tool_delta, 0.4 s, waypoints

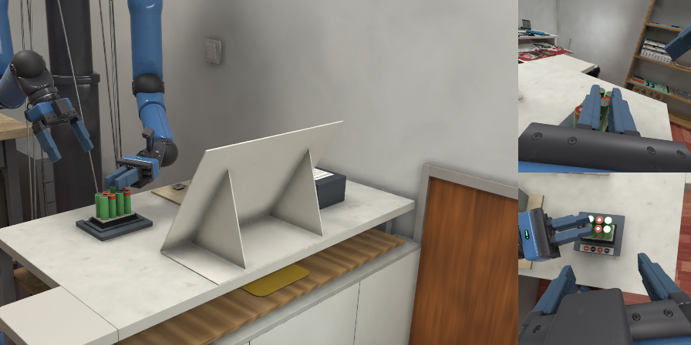R -428 388 1323, 48 84 -25, -46 0 -89, 94. L -325 458 1306, -38 8 -92, -92 0 38, 17. Base. Camera 562, 1 31 95, 100 -4 0

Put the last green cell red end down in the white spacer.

R500500500 L503499500500499500483 B500500500
